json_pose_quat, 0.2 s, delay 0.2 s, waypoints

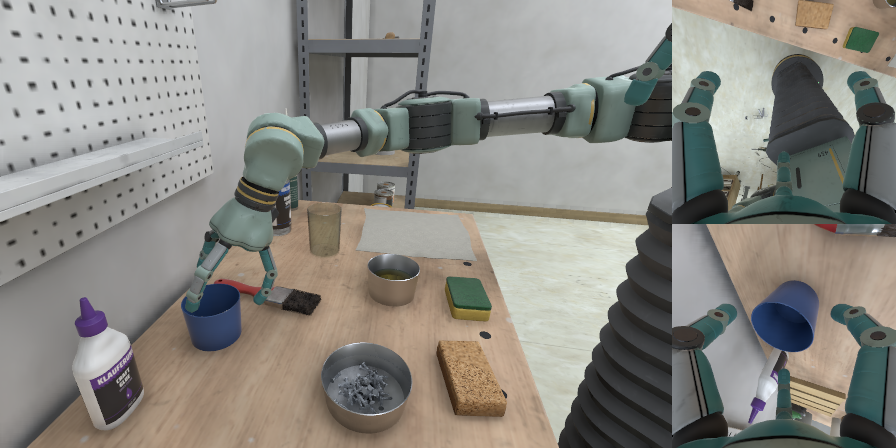R 700 -495 92, 40 -13 -91, -12 98 -19, 114, tips 0 -65 147, 56 33 147, -57 33 147. L 380 -56 395, 0 0 -100, 0 -100 0, 142, tips 0 82 147, 71 -41 147, -71 -41 147. Camera 808 2 415, -50 -76 -41, -84 55 1
{"right": {"position": [0.700, -0.495, 0.092], "rotation": [0.200, -0.076, 0.973, -0.081], "gripper": 0.114, "thumb": [0.000, -0.065, 0.147], "index": [0.056, 0.033, 0.147], "middle": [-0.057, 0.033, 0.147]}, "left": {"position": [0.380, -0.056, 0.395], "rotation": [0.000, -1.000, -0.001, 0.002], "gripper": 0.142, "thumb": [0.000, 0.082, 0.147], "index": [0.071, -0.041, 0.147], "middle": [-0.071, -0.041, 0.147]}}

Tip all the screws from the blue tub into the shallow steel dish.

{"right": {"position": [0.646, -0.474, 0.186], "rotation": [0.196, -0.077, 0.974, -0.079], "gripper": 0.115, "thumb": [0.000, -0.066, 0.147], "index": [0.057, 0.033, 0.147]}, "left": {"position": [0.379, -0.055, 0.395], "rotation": [0.000, -1.000, -0.001, 0.001]}}
